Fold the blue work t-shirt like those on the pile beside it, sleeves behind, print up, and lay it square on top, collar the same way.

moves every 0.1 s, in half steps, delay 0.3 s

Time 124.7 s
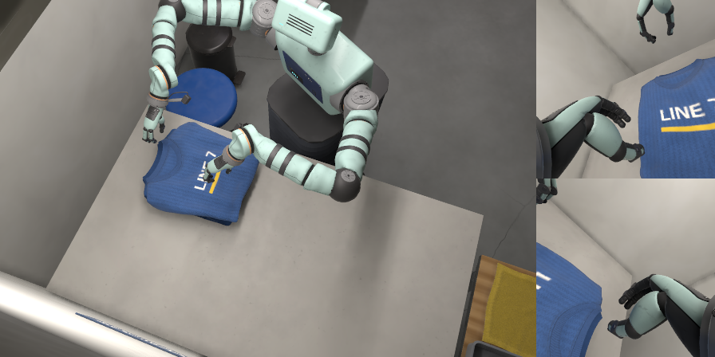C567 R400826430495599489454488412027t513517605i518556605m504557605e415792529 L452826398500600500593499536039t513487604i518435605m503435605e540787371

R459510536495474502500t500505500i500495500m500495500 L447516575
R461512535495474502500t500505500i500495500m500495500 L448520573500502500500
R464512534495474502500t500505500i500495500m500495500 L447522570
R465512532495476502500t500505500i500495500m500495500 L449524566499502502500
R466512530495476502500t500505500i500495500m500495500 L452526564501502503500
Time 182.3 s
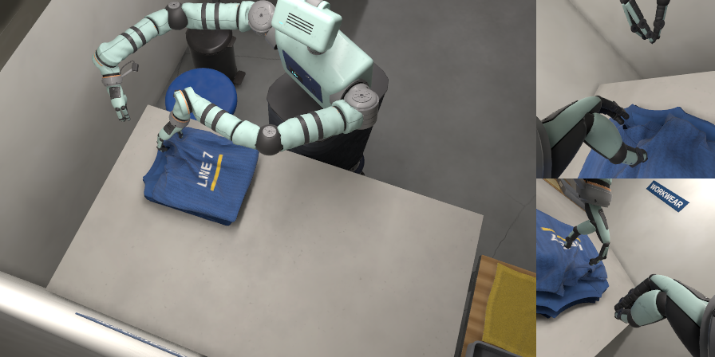C567 R372838452505597475516474405000t512535604i518542605m503541605e414811537 L410847433503600502582496557054t513494604i518427605m504427605e496801408

L504492473499524502500
L505494471499526502500
L506494469501526503500
L504494473501524503500
L504496478499520502500
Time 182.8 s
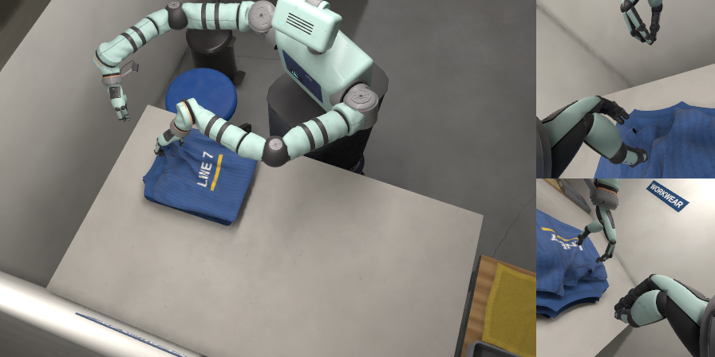C567 R372837452505597475516474405000t512535604i518542605m503541605e414811537 L411845425502600501593498537054t513494604i518427605m504427605e500803400

L504496482499516502500
L504496486501512503500
hold
hold
hold
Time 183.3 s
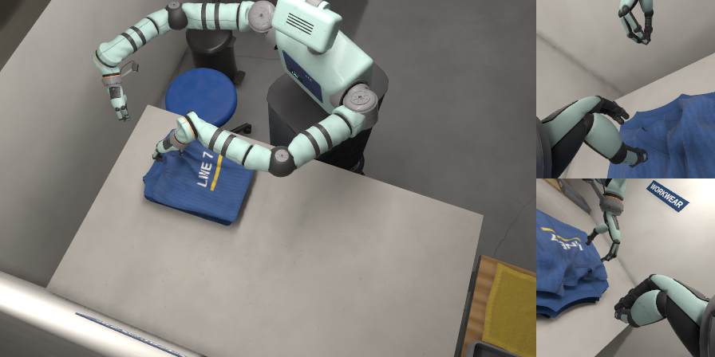C567 R372838452505597475516474405000t512535604i518542605m503541605e414811537 L411845419500600500598499518054t513494604i518427605m504427605e504806395

L499500497t500499500m500501500
L495504496500498500500t500490500i500505500m500503500
L492510494500496500500t500497500i500502500m500502500
L489514490500496500500t500494500i500504500m500502500
L487520490498496499500t501484498i500511499m500507499
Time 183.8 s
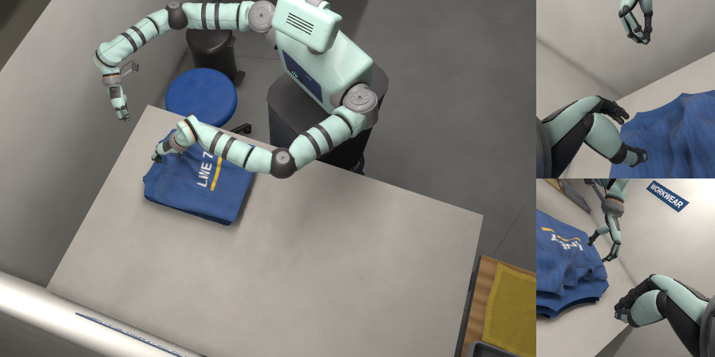C567 R372838452505597475516474405000t512535604i518542605m503541605e414811537 L410846418500600500599500517051t513492604i518428605m504428605e503806395

L487524490497494501500t500501500i500501500m500502500
L490526493
L495526496
L499528497t500505500
L502528496
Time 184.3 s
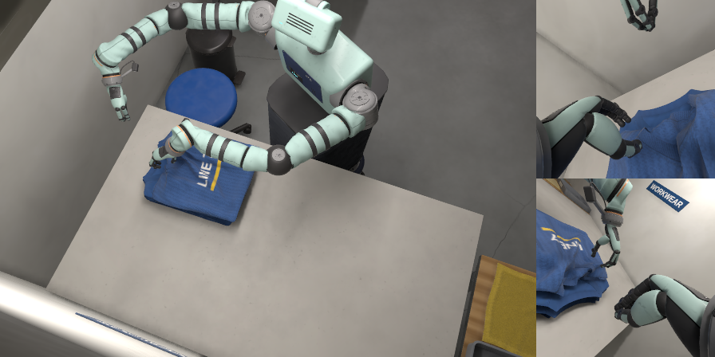C567 R372838452505597475516474405000t512535604i518542605m503541605e414811537 L406852415500600500598500521039t513485604i518433605m504432605e501809399

L504526497
L503522499
L503516499
L504510500
L504504502
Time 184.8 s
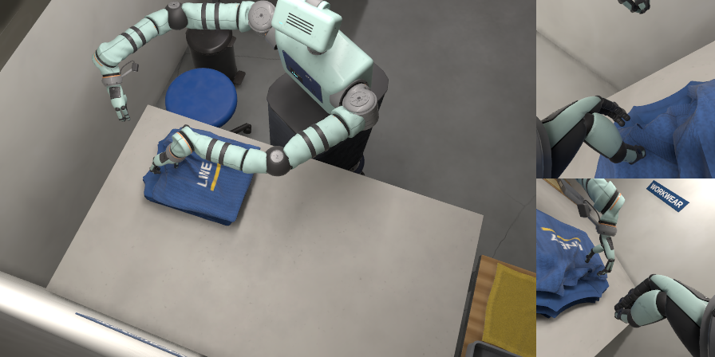C567 R372838452505597475516474405000t512535604i518542605m503541605e414811537 L405860415500600499598500521045t513490604i518431605m504432605e500814400

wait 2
L504496500
Lt500497500i500503500m500503500
L504498500t500495500m500501500
Lt501488499i500507499m500503499
L504500500t500497500i500504500m500504500
Lt500493499i500506499
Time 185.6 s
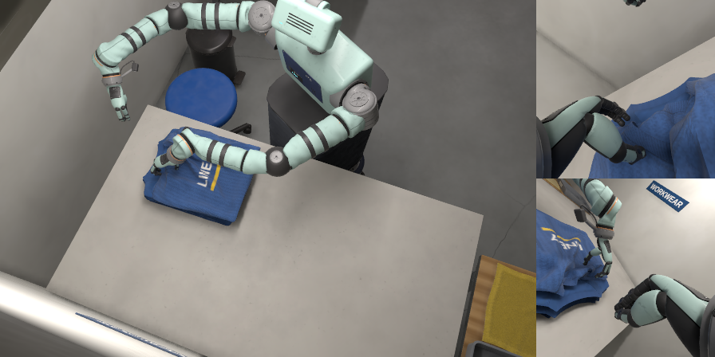C567 R372838452505597475516474405000t512535604i518542605m503541605e414811537 L405862415500600499598500521043t513489604i518433605m504433605e500815400

Lt499501500i500501500m500501500
Lt499500500i500501500
Lt501489498i500507499m500504499
Lt500500501i500501500m500502500
Lt500496500i500502500
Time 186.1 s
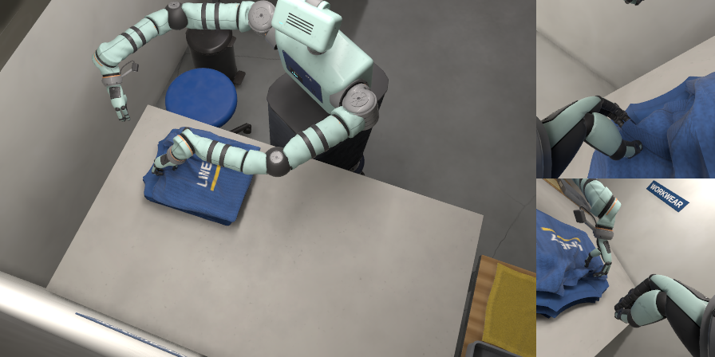C567 R372838452505597475516474405000t512535604i518542605m503541605e414811537 L405863415500600499598500521032t513482604i518439605m504436605e500815400

Lt501490498i500507499m500504500
Lt502479493i499514496m500507498
Lt503475490i499517494m500510497
Lt502478489i499515494m500510497
Lt502483492
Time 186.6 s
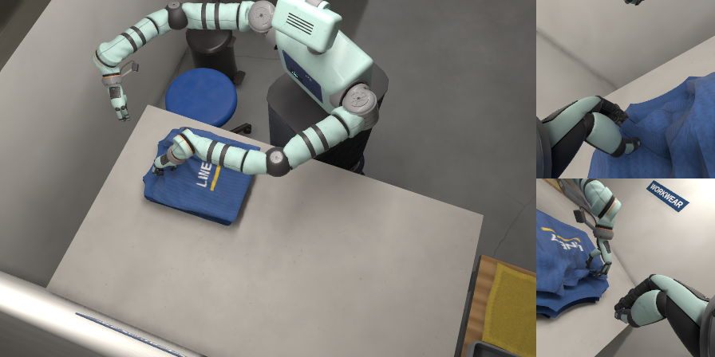C567 R372838452505597475516474405000t512535604i518542605m503541605e414811537 L405863415500600499598500521012t514470602i518448604m504442604e500815400

Lt502483491i500514495m500505499
Lt503482491i500515494m500505499
Lt503480490i500517494m500506499
Li499517493
Lt503478488i499519492m500507498
Lt502477488m500508497
